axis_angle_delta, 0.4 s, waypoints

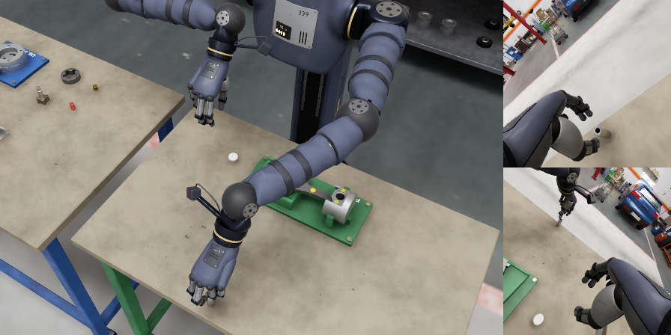R 456 -24 205, 0 1 -100, 100 5 0, 42, tips 15 19 124, 24 75 125, 6 75 125, -10 40 66, -21 39 60. L 788 185 89, -1 0 -100, -100 1 1, 38, tips 15 -20 124, 23 -73 126, 6 -73 125, -10 -40 66, -21 -39 60. Camera 1150 518 1089, -53 -33 -78, -54 84 0

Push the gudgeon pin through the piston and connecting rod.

right position: 0.0 0.0 0.0; gripper: 4.2; thumb: 0.0 0.0 0.0; index: 0.0 0.0 0.0; middle: 0.0 0.0 0.0; ring: 0.0 0.0 0.0; little: 0.0 0.0 0.0
left position: 0.1 0.1 -3.5; rotation: -0.17 -0.99 -0.01 0.8; gripper: 3.8; thumb: 0.0 0.0 0.0; index: 0.0 0.0 -0.1; middle: 0.0 0.0 0.0; ring: 0.0 0.0 0.0; little: 0.0 0.0 0.0
